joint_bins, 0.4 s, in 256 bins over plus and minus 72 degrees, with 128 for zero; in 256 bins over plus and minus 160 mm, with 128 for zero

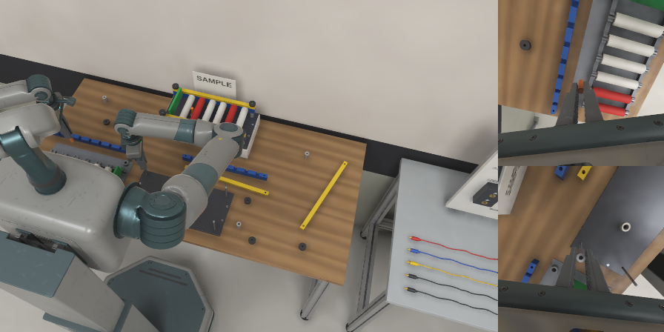R joints 64 8 -91 108 64 -94 -14, 429 69 897, 0 -1 -100, -92 -39 0, 17. L joints 44 68 -60 123 70 -88 -16, 452 385 936, 0 0 -100, -92 -39 0, 11. Torso joints 829. Base. Camera -246 -531 2235, 50 14 -86, 28 -96 1

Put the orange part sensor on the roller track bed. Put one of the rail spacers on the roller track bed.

121 128 123 120 120 136 123 0 128 128 128 128 128 128 128 1 128 128 128 128
